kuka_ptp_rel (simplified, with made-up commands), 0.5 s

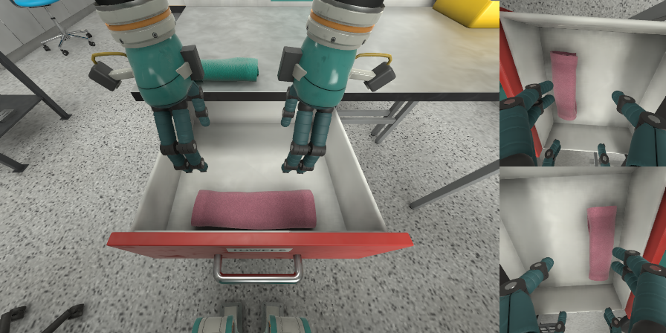R joints 107 37 -122 107 95 -37 -97, 379 -68 810, -2 10 -99, -100 0 2, 87, tips 0 -53 146, 12 51 147, -12 51 147. L joints 105 41 -120 108 93 -39 -98, 379 85 811, -3 -11 -99, 100 0 -3, 87, tips 0 53 146, 12 -51 147, -12 -51 147. Torso joints 484. Base. Head 0 56. Camera 179 0 1027, 56 0 -83, 0 -100 0

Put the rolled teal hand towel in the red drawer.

R: PTP_REL {A1 2.88, A2 -3.58, A3 6.64, A4 -11.86, A5 8.12, A6 -7.32, A7 -8.19}
R: GRIP(87.9)
L: PTP_REL {A1 2.48, A2 8.35, A3 2.36, A4 -6.06, A5 8.04, A6 -4.55, A7 -16.40}
L: GRIP(87.4)
